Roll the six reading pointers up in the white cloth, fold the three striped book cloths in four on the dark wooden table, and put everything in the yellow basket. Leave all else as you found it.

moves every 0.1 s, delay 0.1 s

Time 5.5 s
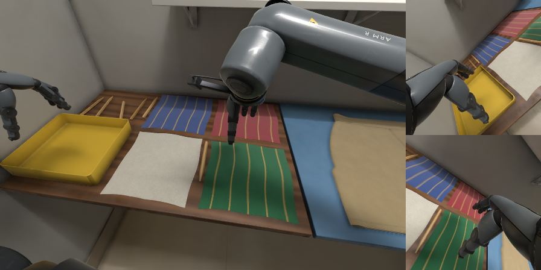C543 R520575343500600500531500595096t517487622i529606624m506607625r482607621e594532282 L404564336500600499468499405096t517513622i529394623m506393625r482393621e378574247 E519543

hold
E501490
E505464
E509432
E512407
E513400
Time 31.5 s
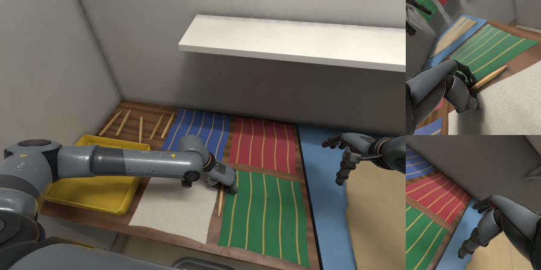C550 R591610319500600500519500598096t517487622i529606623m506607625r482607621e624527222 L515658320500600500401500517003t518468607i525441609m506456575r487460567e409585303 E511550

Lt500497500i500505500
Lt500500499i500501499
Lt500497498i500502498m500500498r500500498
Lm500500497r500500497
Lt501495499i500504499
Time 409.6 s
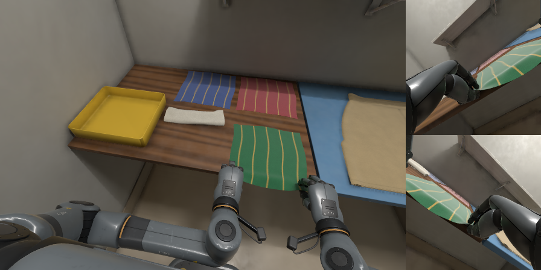C550 R575633310512577562515437576001t517537624i524555625m506554625r487541567e627561219 L523634320511578562486563424001t517463624i524446626m506446625r487460567e425614279 E511550

Rt500507499i499494498m500494499 Lt500493499
Rt500508499i500496499m500496499 Lt500496499i500504499m500501500
Rt501513496i499493498m500495497r500500499 Lt501488496i499508497m500504497r500500498
Rt502520493i499489496m500491495r500500497 Lt503480492i499512495m500508495r500500497
Rt503525489i499486494m500488493 Lt503477491i499514495m500510495
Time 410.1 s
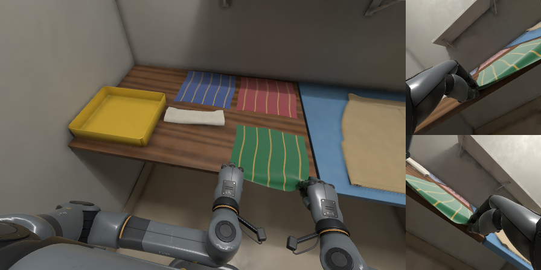C550 R575632310512577562514437576000t516538625i524552625m506551626r487541567e627561219 L523634320511577562486563424000t516463624i524448625m506450625r487459567e425614279 E511550

Rt503525490r500500497 Lr500500497
Rm500489494r500500497 Lr500500497
Rr500500497 Lt503477491r500500497
R500499501r500500497 L500499501r500500497
R501498502r500500497 L501498503499500500500r500500497
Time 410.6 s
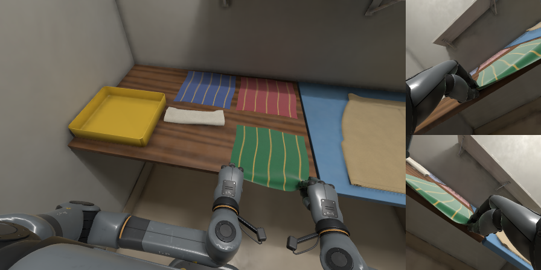C550 R575632310512577562514437576000t516540624i524551625m506550625r487541562e627561219 L523633320511577562486563424000t516463624i524448625m506452624r487459562e425614279 E511550

R501495504499500500500 L501495505498500500500
R502492507497500501500r500501497 L502492506497500500500r500499497
R502490509497500501500 L502490508497500501500e503497507
R502488510496500501500 L502488511497500501500e504497509
R503486511495500501500r500501499 L503486512496500501500r500499499e504497508
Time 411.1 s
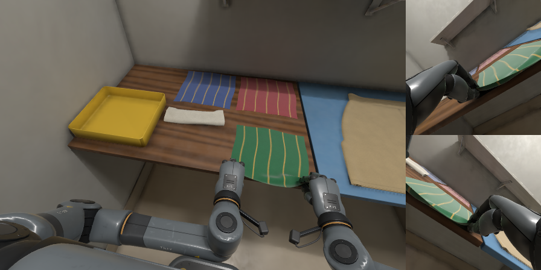C550 R576630312511579560515439578000t516540624i524551625m506550625r487541558e627558220 L524631323511580559485560421000t516462624i524448625m506452624r487459558e426614281 E511550

R503484513495500501500 L504484513495501501500e506498508
R504483515494500501500r500501499 L504483515494501501500r500499499
R504482516493500501500 L504483516493500501500
R504482516492500502500 L504482516492500501500
R504483515491500502500 L504483516491500502500
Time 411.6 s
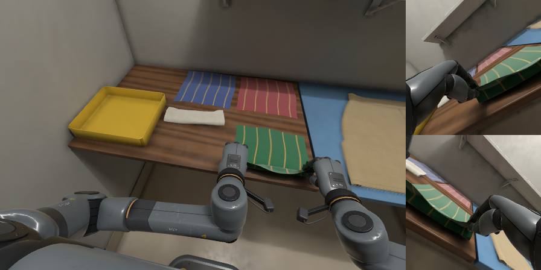C550 R578621319510586550516449584000t516540624i524552625m506550625r486543556e628549222 L526622331509586550484551416000t516462624i524448625m506452624r486457556e429612285 E511550

R504484514490500502500 L504484516489500502500
R504485513489500502500 L503485515489500502500
R504485514489500502500 L503486514489501502500
R503487514489501502500 L504487514489501502500e516493513
R503489513488501502500t503523491 L504489514489500502500
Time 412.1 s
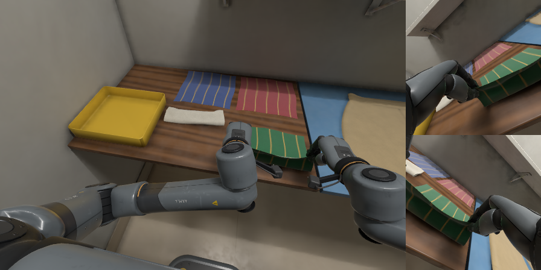C550 R580613327506594533517467593000t516540624i524552625m506550625r486543556e627542224 L528614339506594532483533407000t516462624i524448625m506452624r486457556e437611290 E511550

R504491513488500502500 L504491514489500502500
R504492514488500503500 L503493515488500503500
R504494514488501503500 L504494515488500503500
R504495515488501502500e501502519 L504495516488500502500
R504497516488500502500 L504497516488501502500e514488514
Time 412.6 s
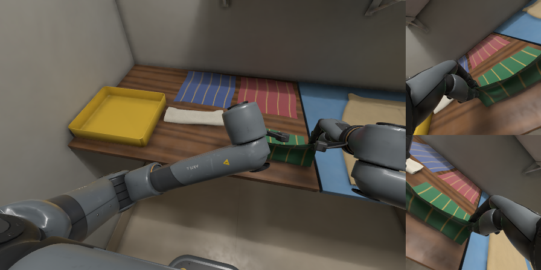C550 R581609334502599511518489598000t516541624i524552625m506550625r486543556e628542231 L530610346502599510482511402000t516462624i524449625m506452624r486457556e447607296 E511550

R504500516488500502500 L505500516489501502500e509484518
R504504517489500502500 L505503518489500502500e508484517
R505507518489500502500 L505507519489500502500e508484514
R505509518489500503500 L506510519489500502500e506483515
R505510518490501502500 L506511519490500502500e506483514
